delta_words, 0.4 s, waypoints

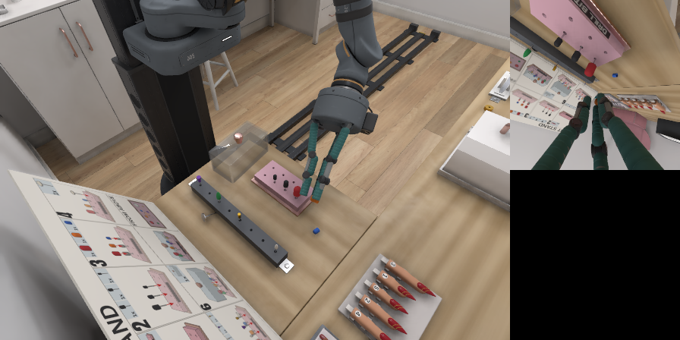R 93 479 328, -34 55 -76, 53 78 33, 16. Base. Camera 577, -3 78 63, 100 4 0

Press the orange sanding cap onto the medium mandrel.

R left 14 up 8 away 24 tipaway 2 ccw 12 tipleft 28 close 8
